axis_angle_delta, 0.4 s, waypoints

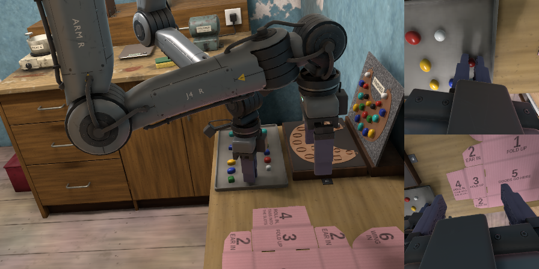R 358 -173 201, 0 0 -100, 0 -100 0, 94. L 229 26 20, 0 0 -100, -26 -97 0, 12. Base. Camera 247 -813 609, -13 87 -48, 99 7 -13

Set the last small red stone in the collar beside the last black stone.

right position: 0.0 0.0 0.0
left position: 0.8 0.3 2.0; gripper: 0.0
base: 0.0 0.0 0.0
